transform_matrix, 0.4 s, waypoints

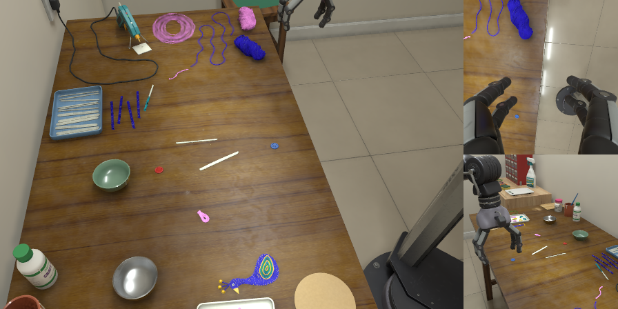R -53 -696 963, -2 -13 -99, -78 62 -6, 90, tips 18 -56 147, 18 50 147, -18 50 147, -18 -50 147. Camera 822 -301 1521, -52 -37 -77, -59 81 1
matrix: -0.625 -0.781 -0.023 -0.053 -0.773 0.622 -0.126 -0.696 0.113 -0.062 -0.992 0.963; gripper: 0.090; thumb: 0.018 -0.056 0.147; index: 0.018 0.050 0.147; middle: -0.018 0.050 0.147; ring: -0.018 -0.050 0.147

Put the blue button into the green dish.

matrix: 0.125 -0.992 -0.016 0.003 -0.963 -0.117 -0.244 -0.693 0.240 0.046 -0.970 0.968; gripper: 0.059; thumb: 0.018 -0.042 0.144; index: 0.018 0.031 0.130; middle: -0.018 0.031 0.130; ring: -0.018 -0.031 0.130
